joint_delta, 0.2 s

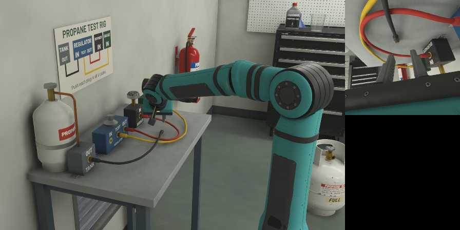R joints 23 -6 114 -36 46 61, 605 -338 938, 28 -58 -76, 90 43 0, 32. Camera -22 906 1499, 39 -85 -36, -91 -42 1

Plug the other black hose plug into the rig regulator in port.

R500501500495502505500
